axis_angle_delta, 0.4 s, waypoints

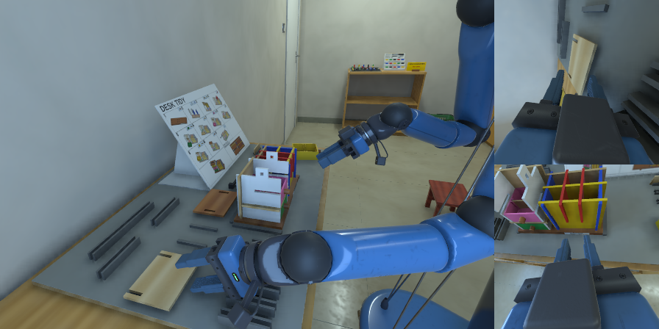R 431 -48 932, 80 17 -57, 21 -98 0, 28. L 634 394 874, 91 0 -40, -40 0 -91, 47. Base. Camera 407 724 1267, 29 -86 -42, -95 -30 -4

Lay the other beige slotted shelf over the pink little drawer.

right position: 0.0 0.0 0.0
left position: 4.9 -0.1 -0.5; rotation: -0.02 -1.00 -0.01 8.9
